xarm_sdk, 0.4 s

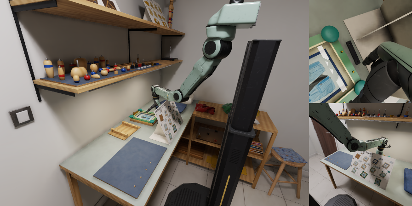R 570 -266 102, 41 33 -85, -81 -29 -50, 81, tips 19 -12 148, 19 123 149, 8 52 89, -13 49 80. Base. Camera 34 889 741, 39 -84 -38, -90 -42 3
arm.set_servo_cartesian([569.9, -265.6, 101.9, -149.4, 8.8, -65.3])
arm.set_gripper_position(595)
arm.move_thumb(19.4, -11.9, 147.8)
arm.move_index(19.2, 123.3, 148.9)
arm.move_middle(8.2, 52.3, 89.2)
arm.move_ring(-13.2, 48.6, 79.7)
base.move(0.0, 0.0, 0.0)

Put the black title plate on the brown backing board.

arm.set_servo_cartesian([571.6, -265.7, 68.3, -151.4, 8.6, -65.1])
arm.set_gripper_position(592)
arm.move_thumb(19.4, -12.2, 148.0)
arm.move_index(19.3, 123.5, 149.0)
arm.move_middle(8.2, 52.4, 88.8)
arm.move_ring(-13.2, 48.5, 79.8)
